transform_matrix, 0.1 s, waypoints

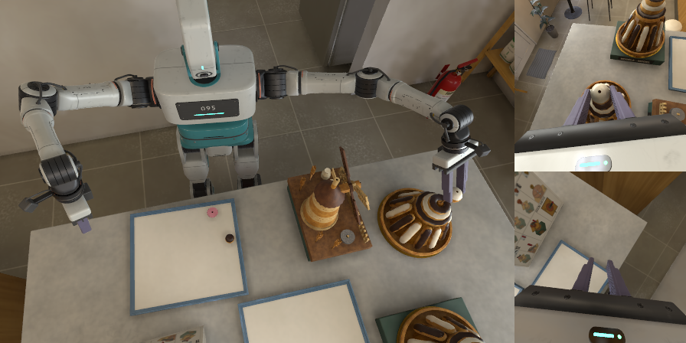R 503 -364 314, 13 -22 -97, -87 -50 0, 32. L 505 739 286, 52 26 -82, 44 -90 0, 46. Base. Camera 833 80 1204, -45 6 -89, 10 99 2
right matrix: 0.482 -0.867 0.129 0.503 -0.838 -0.499 -0.222 -0.364 0.257 -0.001 -0.966 0.314; gripper: 0.032
left matrix: 0.734 0.441 0.517 0.505 0.359 -0.898 0.256 0.739 0.577 -0.002 -0.817 0.286; gripper: 0.046
base: 0.000 0.000 0.000

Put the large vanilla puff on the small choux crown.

right matrix: 0.482 -0.867 0.130 0.503 -0.837 -0.499 -0.223 -0.364 0.258 -0.001 -0.966 0.314
left matrix: 0.742 0.437 0.509 0.505 0.362 -0.899 0.245 0.739 0.565 0.002 -0.825 0.280; gripper: 0.043
